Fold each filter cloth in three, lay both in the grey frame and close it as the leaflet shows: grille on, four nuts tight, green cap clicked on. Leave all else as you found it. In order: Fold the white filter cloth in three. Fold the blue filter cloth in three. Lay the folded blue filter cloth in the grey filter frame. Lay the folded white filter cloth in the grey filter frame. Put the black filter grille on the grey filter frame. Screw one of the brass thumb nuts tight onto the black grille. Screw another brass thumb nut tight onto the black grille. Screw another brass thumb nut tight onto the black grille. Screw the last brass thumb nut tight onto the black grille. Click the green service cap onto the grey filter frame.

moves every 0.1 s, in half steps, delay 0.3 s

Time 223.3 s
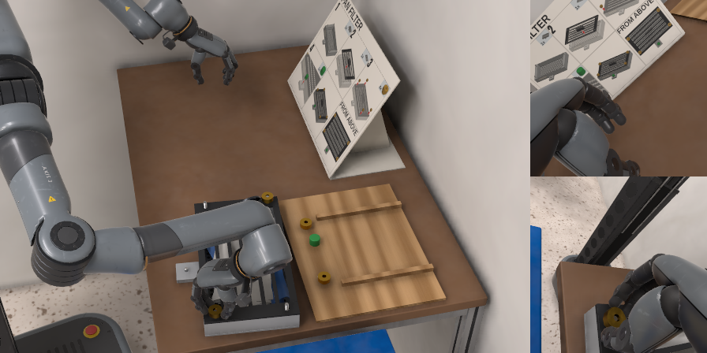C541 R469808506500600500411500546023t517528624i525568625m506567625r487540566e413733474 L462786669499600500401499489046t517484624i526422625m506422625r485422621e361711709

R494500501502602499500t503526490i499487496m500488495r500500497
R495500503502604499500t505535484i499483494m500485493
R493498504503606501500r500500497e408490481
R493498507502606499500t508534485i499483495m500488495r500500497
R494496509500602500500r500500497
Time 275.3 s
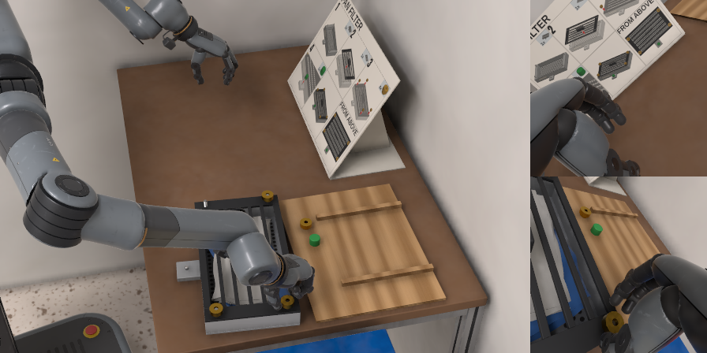C541 R504806512501600499566500575034t517522623i526571625m506572624r487540566e417709471 L462786669499600500401499489046t517484624i526422625m506422625r485422621e360711709

R504500500498398501500
R503500501500388500500
R503502501498384501500 L499500503
R502500499497384499500
R502500499496386500500
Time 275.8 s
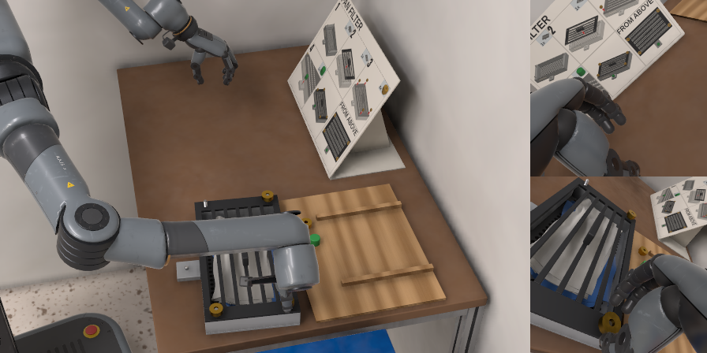C541 R504806512501600501495499600034t517522623i526571625m506572624r487540566e424728478 L462786669499600500401499489046t517484624i526422625m506422625r485422621e360711709

R501504497496386500500
R502506499496396500500e546498559
R501504497497438502500 L501500497
R500500496496480500500
hold
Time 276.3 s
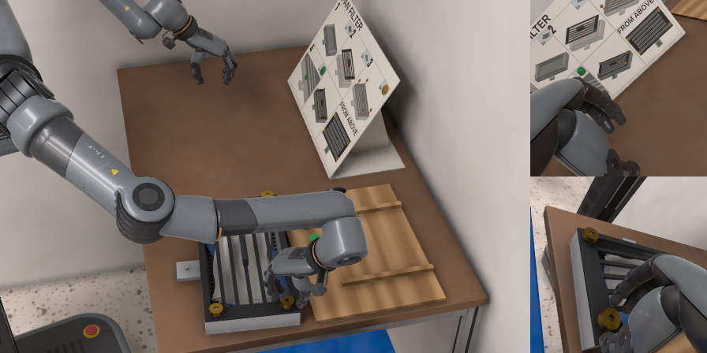C541 R504807513501600502410500544034t517522623i526571625m506572624r487540566e443735499 L461786670499600500401499489046t517484624i526422625m506422625r485422621e360711709

hold
hold
hold
R498506501t500504500i500495500m500496500
R496510500
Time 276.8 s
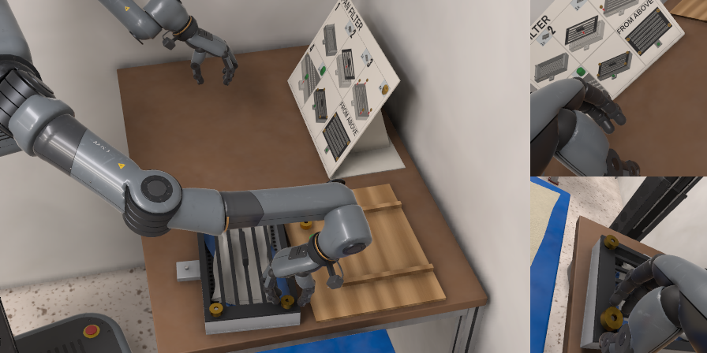C541 R504807512501600501404500528034t517522623i526571625m506572624r487540566e446734502 L461786669499600500401499489046t517484624i526422625m506422625r485422621e360711709

R496510500i500495500m500496500
R497506502t500503500i500495500m500496500
R498502501500506500500t500503500i500495500m500496500
R500500500500516500500t500498500i500495500m500496500 L499500503
R500500500500532500500i500500499m500496500
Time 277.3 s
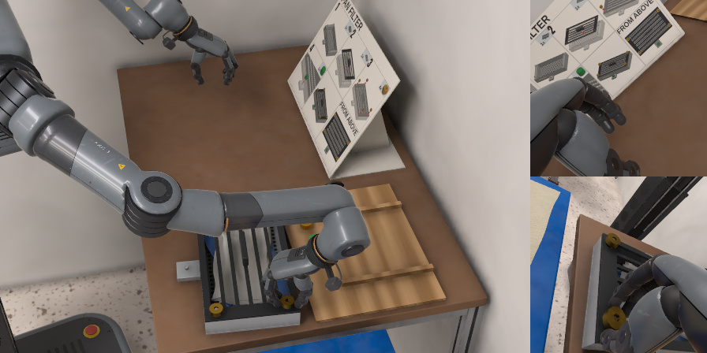C541 R504809512500600500404500528025t517525623i525566625m506568624r487540566e445735502 L462786669499600500401499489046t517484624i526422625m506422625r485422621e360711709

R498500501500548500500i500500499m500496500
R498500501500572500500m500496500
R500500500500594500500i500501500m500496500
R499500498502604499500m500496500
R497498499502604499500m500495500e428482422
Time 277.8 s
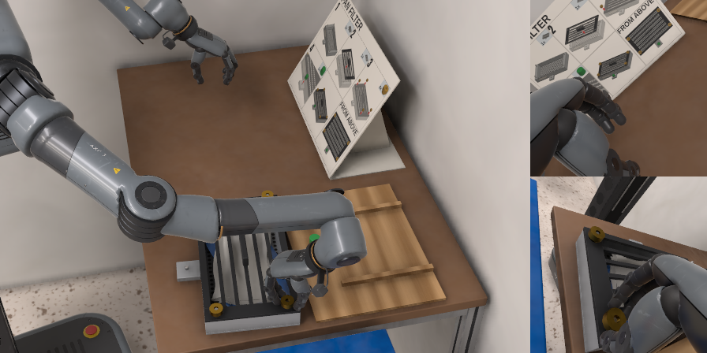C541 R503809513500600500416500554023t517523623i525564624m506561624r487540566e443735500 L461786669499600500401499489046t517484624i526422625m506422625r485422621e360711709

R494498499503606501500t501508499i500498500m500498499 L499498498
R494500499503606501500t502522495i499491498m500492496r500500498e422454428
R494500499502604499500t503533489i499485495m500486492r500500497
R494500501500600500500t504533487i499486494m500483490
R492500503500584500500t505533487i499485494m500480489r500500497
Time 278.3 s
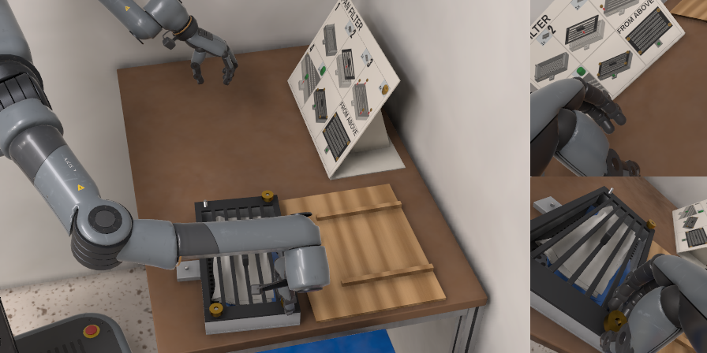C541 R504809512500600500497500600021t516524623i525564624m506559625r487540566e428732482 L461786669499600500401499489046t517484624i526422625m506422625r485422621e360711709

R492500503502562499500r500500497
R492500503502548499500m500479489r500500497
R492500503500540500500i499486495r500500497
R490502504501536502500
R490502506501534502500r500501497e490492495
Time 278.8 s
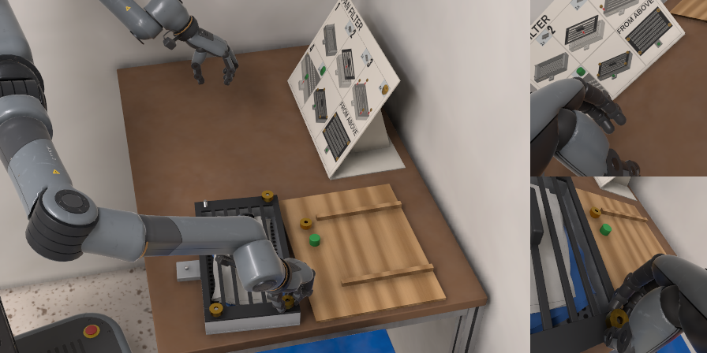C541 R504809512500600500567500574017t515528623i525561623m506560625r487540562e416715471 L462786669499600500401499489046t517484624i526422625m506422625r485422621e360711709

R488500507501534502500e470530486
R488500507500536500500e456556482
R491500508500544500500t508532487r500501499
R494500509500556500500 L495500503
R494500509500578500500
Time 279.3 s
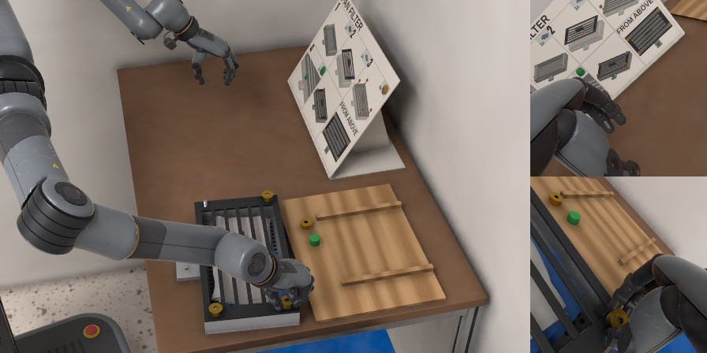C541 R504809512500600500588500547016t515528623i525561624m506561625r487541557e415710470 L462786669499600500401499489046t517484624i526422625m506422625r485422621e360711709

R494498509500596500500e463620528
R494498509500604500500e493606542 L498500504
R495498510500606500500e518594555
R495496510500606500500e536584565
R496496509498604501500t504530488i499483494m500478488r500501500e549576575
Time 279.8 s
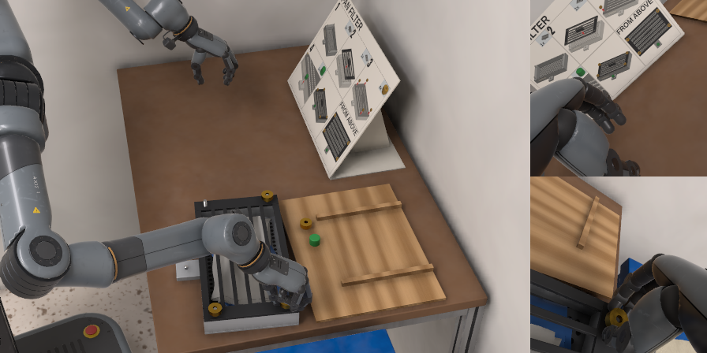C541 R504809511500600500598500481016t517529623i525562624m506561625r487542557e402736471 L462785669499600500401499489046t517484624i526422625m506422625r485422621e360711709

R497496511498604501500e557568585
R499496510501606502500e561556591
R499496510501604502500e562544593
R498496508498590501500e558522575
R498496508498552501500
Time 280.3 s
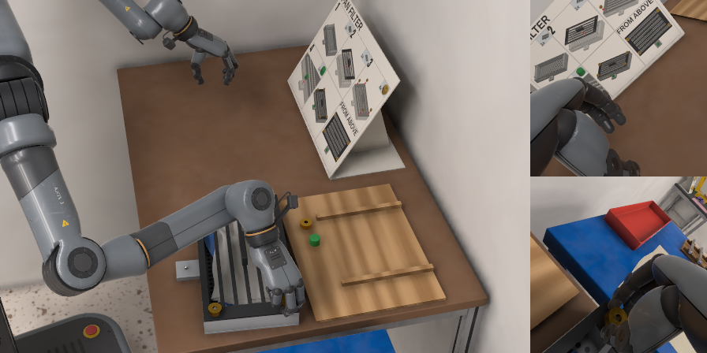C541 R503809511501600500538500407016t519530623i525563624m506560625r486543557e411758489 L462786669499600500401499489046t517484624i526422625m506422625r485422621e360711709

Rt501529488
hold
hold
R499494510501492502500t500520493i499488496m500486493
R499492510501482502500t500505499i500497499m500496499
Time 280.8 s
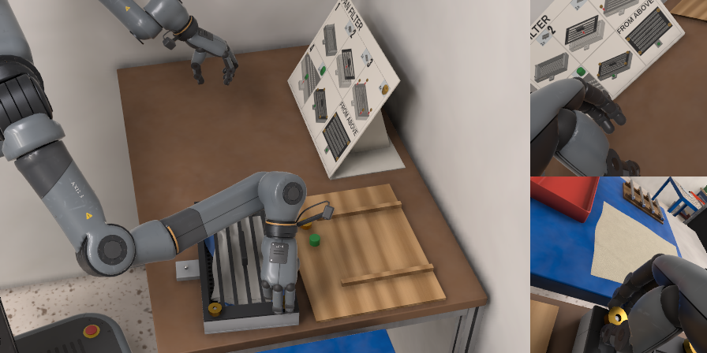C541 R503809512501600500486500401016t519529623i525563624m506560625r486543557e421763503 L462786669499600500401499489046t517484624i526422625m506422625r485422621e360711709

R499488510500462500500t500499500i500501500m500501500e482486464
R498484508500440500500t500498500i500501500e471474442 L498500501
R500482507502414499500t500497500i500500499m500500499e457460423
R500484504502394499500t500497500i500500499m500500498e444446410
R499490503500388500500t499494500i500504499m500506498r500499502e440432410 L500500500
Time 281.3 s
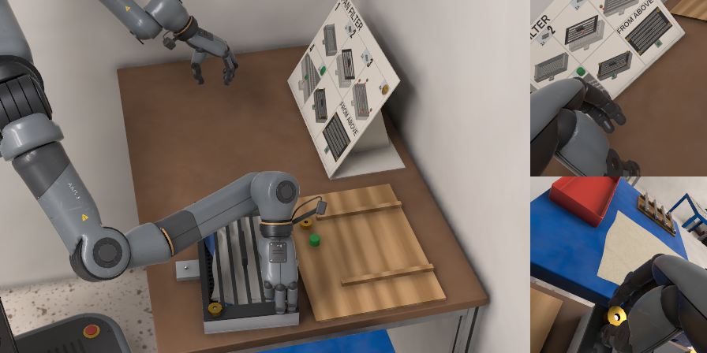C541 R502809512500600500506500400020t520529623i525567625m506564626r486543557e420762499 L462786669499600500401499489046t517484624i526422625m506422625r485422621e360711709

R498496504500386500500t498495500i501506500m500507497r500498506e443422420
R499500503502386499500i500504500m500507498r500498507
R498502501502384499500t498499501m500502500r500499506
R497500499502386499500r500500504e496390455
R498500497502392499500i500499500
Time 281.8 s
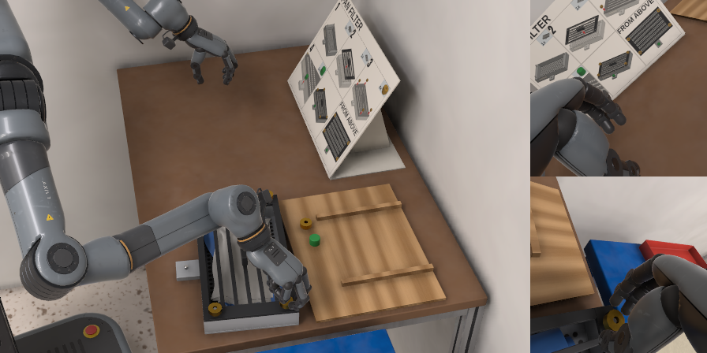C541 R503806513500600500587500450033t518523623i526572624m506571624r487541561e407747478 L461786669499600500401499489046t517484624i526422625m506422625r485422621e360711709

R500500496502420499500r500500502
R502500496502450499500m500499500
R501500497501464502500
R501500494501466502500
R502498492500468500500e538452519
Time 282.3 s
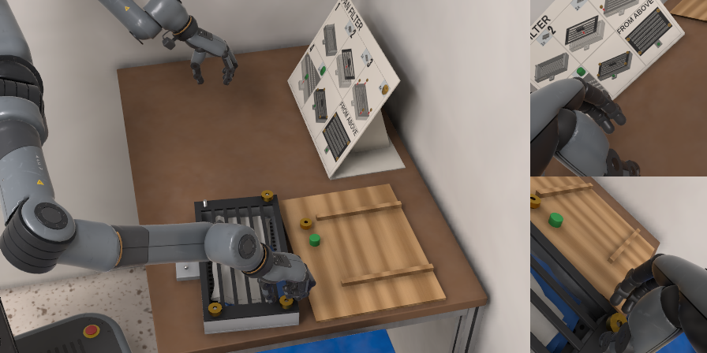C541 R503806513500600500593500538033t517522624i526571624m506572624r487541566e408718468 L461786669499600500401499489046t517484624i526422625m506422625r485422621e360711709

R502498492499468498500
R499502498498462501500
R501498502498452501500
R499498503501444502500
R498498501503440501500
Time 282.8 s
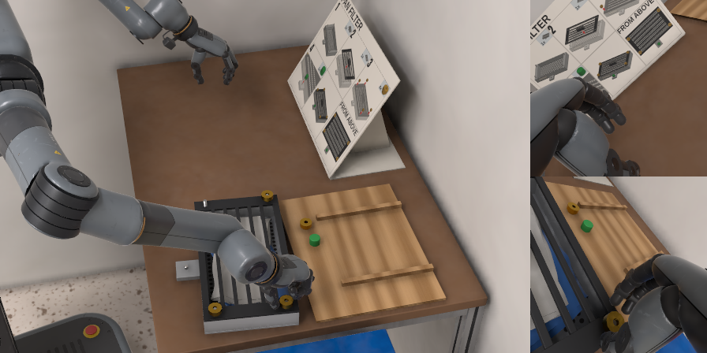C541 R503806512501600500576500565033t517522624i526571624m506571624r487541567e418704472 L462786669499600500401499489046t517484624i526422625m506422625r485422621e360711709

R502500499500428500500
R504500500498408501500e548568539
R503500501498392501500
R503500501500386500500
R503500501498386501500 L499500503
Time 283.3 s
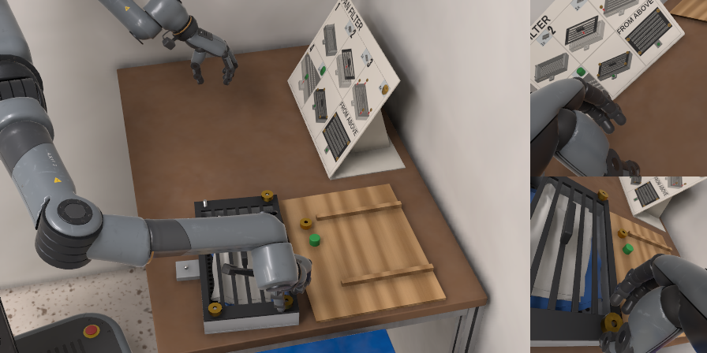C541 R503806512501600500527500596033t517522624i526571624m506571624r487541567e418721473 L461785669499600500401499489046t517484624i526422625m506422625r485422621e360711709

R502500499497386502500
R501502497497386502500
R501506497496386500500 L500500500
R502506499496410500500e531498547
R499502498497456502500
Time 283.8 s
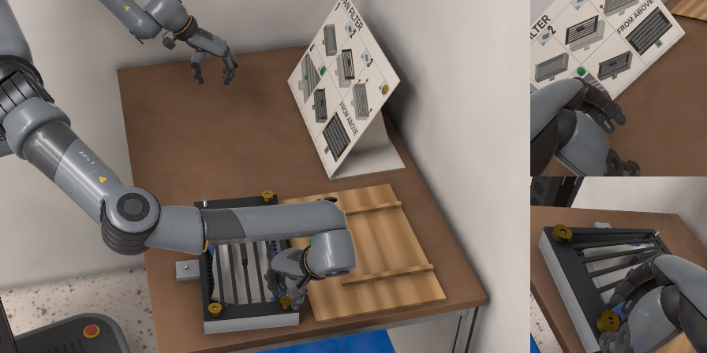C541 R504806513501600502430499571033t517522624i526571624m506571624r487541567e438734492 L461786669499600500401499489046t517484624i526422625m506422625r485422621e360711709

hold
hold
R501500497
hold
hold
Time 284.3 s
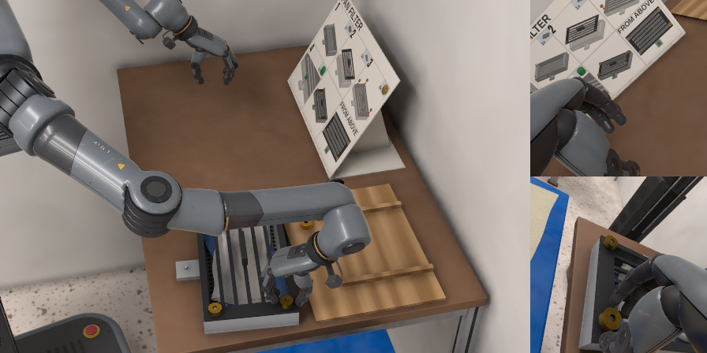C541 R503807513499600501404499527033t517522624i526571624m506571624r487541567e445735502 L461786670499600500401499489046t517484624i526422625m506422625r485422621e360711709

R498506501t500506499i500497500m500496500 L500500500
R496510500
R496510500t500505500i500496500m500495500
R498506501t500498500i500497500m500495500
R500504500500506500500t500498500i500496500m500496500
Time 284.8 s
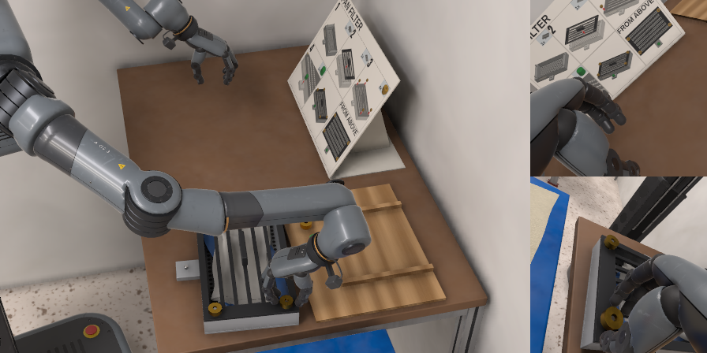C541 R503808512499600500404499528028t517525623i526570624m506569624r487541567e445735502 L462786669499600500401499489046t517484624i526422625m506422625r485422621e360711709

R500500500500516500500i500496500m500495500
R500498500499532498500i500496500m500495500
R500500500499548498500i500501500m500495500
R498500501502572499500i500499500m500499500
R498500501502594499500t501513497i500494498m500495497r500500499
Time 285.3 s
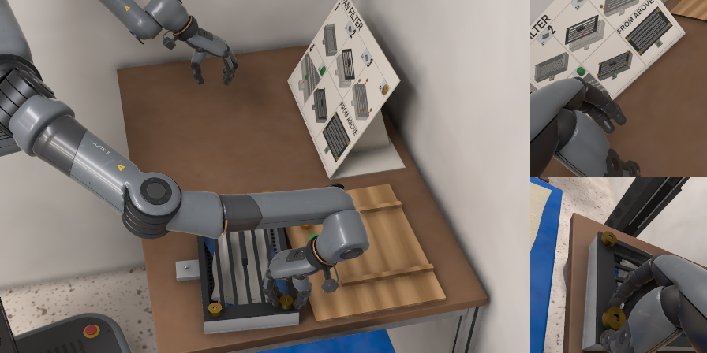C541 R503809513499600500407500536023t517524623i525565624m506562624r487541567e445735502 L462786669499600500401499489046t517484624i526422625m506422625r485422621e360711709

R499500498500604500500t503526492i499487496m500491495r500500497e439486428
R496498498500604500500t504535487i499484494m500486493
R493498500502604499500r500500497
R491498501502606499500t507532488i499484495r500500497
R489498502503604501500t508532487m500486493r500500497e432440439
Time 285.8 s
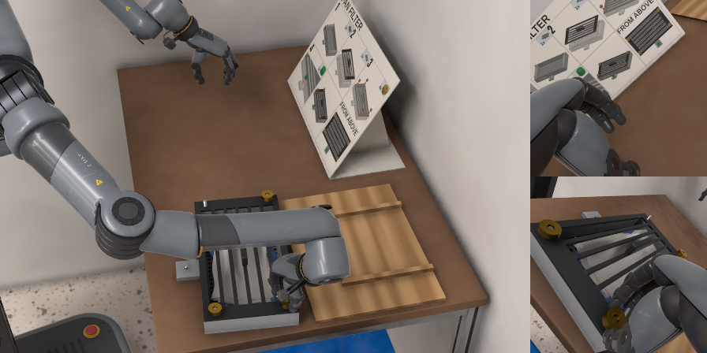C541 R504809512500600499459501591016t515528623i525562624m506558623r487541565e435735490 L462786669499600500401499489046t517484624i526422625m506422625r485422621e360711709

R490498504503602501500t509532487r500500497
R489500505500584500500r500500497
R488500507500562500500
R491500508502546499500t509532487i499484494r500501497
R491500508500540500500
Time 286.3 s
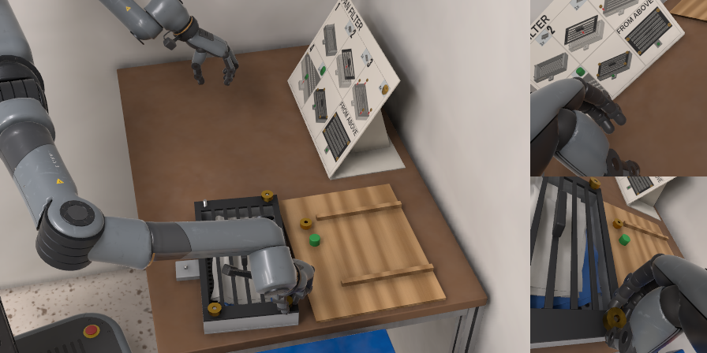C541 R504809511500600499551501586015t513529623i525562624m506558624r487541560e418722473 L462786669499600500401499489046t517484624i526422625m506422625r485422621e360711709

R491500508501538502500
R490500511501534502500t510532487r500501499e486498492 L498500504
R490500514503532501500e467534485
R490500514502536499500
R491500512500544500500 L495500503
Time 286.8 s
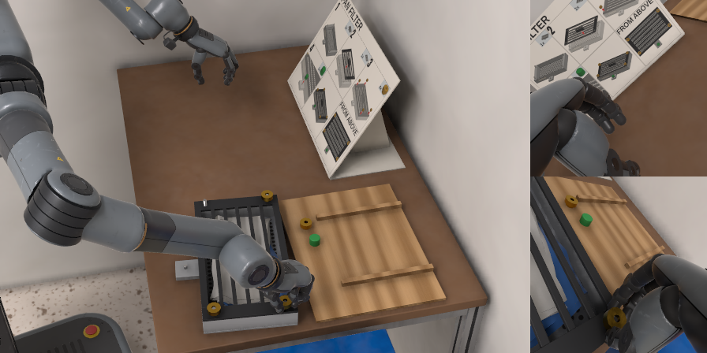C541 R504809511500600499581501558015t513529623i525562624m506558624r487542557e418707472 L462786669499600500401499489046t517484624i526422625m506422625r485422621e360711709

R494500513500556500500
R496498512499578498500
R497498511499596498500t506532487i499485494m500486493e466622528
R498498513500604500500e496606543
R500496512498606501500e522594555
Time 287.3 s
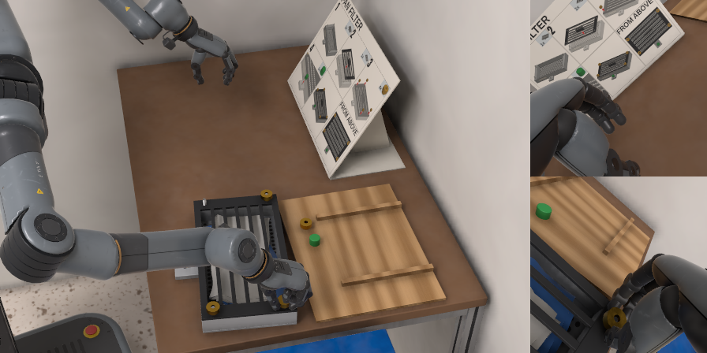C541 R503809511499600500598501518015t514528623i525562624m506558624r486542556e406723468 L462786669499600500401499489046t517484624i526422625m506422625r485422621e360711709

R502496511498604501500e538584566
R502496511497604499500e551576574
R504496510497604499500e559566584
R504496510500604500500t510531487e561556591
R505494508500604500500e565544596
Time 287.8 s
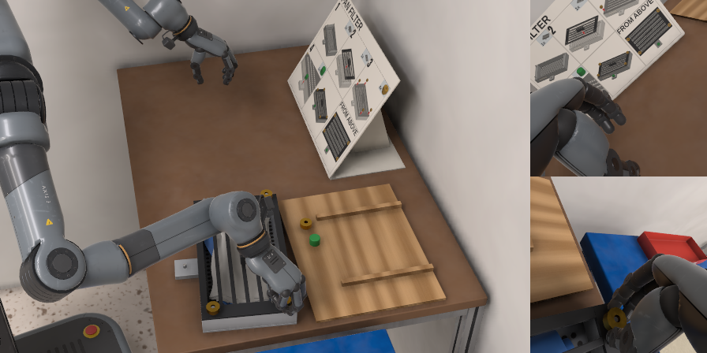C541 R502809511500600501570501429015t512529622i525562624m506559624r486542556e405750480 L461785669499600500401499489046t517484624i526422625m506422625r485422621e360711709

R505496508498592501500e565514570 L502502499
R505494504498554501500e545494531
R504494502
hold
hold
